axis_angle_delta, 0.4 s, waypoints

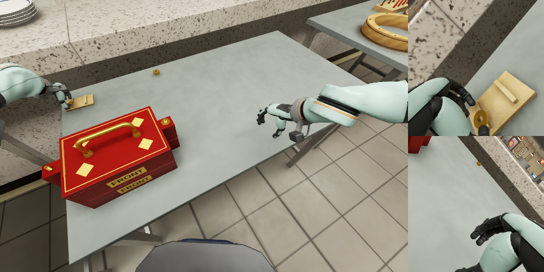R 511 -178 67, 0 0 -100, 85 53 0, 48, tips 13 9 105, 20 70 105, 5 69 105. L 644 547 19, 0 -1 -100, -90 -43 0, 22, tips 13 -16 91, 14 -63 92, 5 -37 62. Base. Camera 202 4 473, 56 3 -83, 4 -100 -1

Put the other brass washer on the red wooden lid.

right position: 0.0 0.0 0.0; rotation: 0.24 -0.04 -0.97 0.9; gripper: 4.8; thumb: 0.0 0.1 0.0; index: -0.1 0.0 0.0; middle: 0.0 0.0 0.0
left position: 0.0 0.0 -0.5; gripper: 2.0; thumb: 0.0 -0.1 0.0; index: 0.0 0.1 0.0; middle: 0.0 0.0 0.0
base: 0.0 0.0 0.0
